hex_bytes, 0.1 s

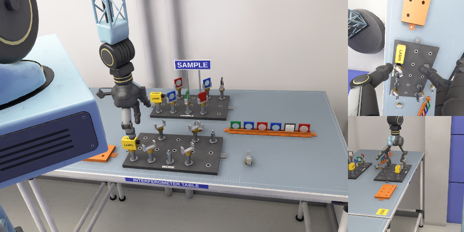R -199 584 921, 2 100 3, 11 -3 99, 65, tips 0 -45 176, 30 123 158, 0 43 178, -30 124 158. Base. Camera 737, -5 52 85, 100 10 0

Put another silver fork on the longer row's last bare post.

73289D7FC7FD8147378DE800800800800800800800800800800800800800800800
